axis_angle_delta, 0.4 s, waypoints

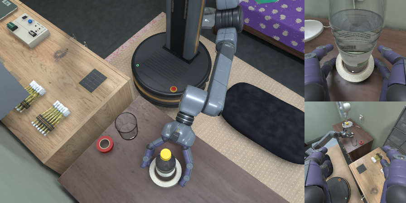R 580 -41 449, 35 73 -58, 87 -49 -9, 151, tips 22 -87 176, 22 87 176, -22 87 176, -22 -87 176. L 777 556 38, 84 22 -50, 25 -97 0, 123, tips 22 71 176, 22 -71 176, -22 -64 177, -22 64 177. Camera 938 684 916, -34 -33 -88, -64 77 -4

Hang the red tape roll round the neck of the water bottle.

right position: 0.0 0.0 0.0
left position: -0.2 0.0 0.1; gripper: 12.6; thumb: 0.0 0.1 0.0; index: 0.0 -0.2 0.0; middle: 0.0 -0.8 -0.1; ring: 0.0 0.8 -0.2
